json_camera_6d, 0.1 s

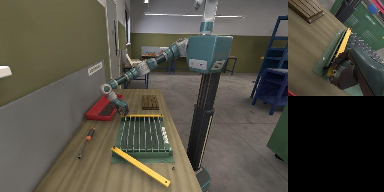R -161 129 979, -3 92 38, 100 0 7, 21, tips 15 29 124, 24 64 125, 7 65 125, -9 40 66, -21 39 59. Base. Camera 553, 2 -93 -38
{"arm": {"position": [-0.161, 0.129, 0.979], "rotation": [-0.066, -0.381, 0.922, 0.997, 0.004, 0.073], "gripper": 0.021, "thumb": [0.015, 0.029, 0.124], "index": [0.024, 0.064, 0.125], "middle": [0.007, 0.065, 0.125], "ring": [-0.009, 0.040, 0.066], "little": [-0.021, 0.039, 0.059]}, "base": [0.000, 0.000, 0.000]}

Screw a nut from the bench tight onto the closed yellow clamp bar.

{"arm": {"position": [-0.161, 0.131, 0.979], "rotation": [-0.127, -0.380, 0.916, 0.992, -0.020, 0.128], "gripper": 0.011, "thumb": [0.015, 0.034, 0.124], "index": [0.024, 0.060, 0.125], "middle": [0.007, 0.061, 0.125], "ring": [-0.009, 0.040, 0.066], "little": [-0.021, 0.039, 0.059]}, "base": [0.000, 0.000, 0.000]}
